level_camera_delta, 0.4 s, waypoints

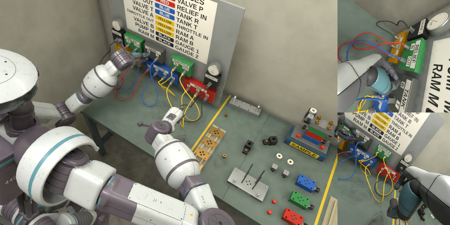R 53 1088 743, 20 93 30, 53 -36 77, 18, tips 24 31 134, 25 85 135, 9 54 93. L -117 1043 1173, 77 24 59, 50 -80 -33, 0, tips 24 -53 152, 35 -76 154, 8 -68 150. Base. Camera 2067, 1 80 59, 100 -2 0

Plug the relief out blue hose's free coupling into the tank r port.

R502502503500500500501t500500500i500500500m500500500 L498504499500500499500t501472486i496515495m500508497 B501500500
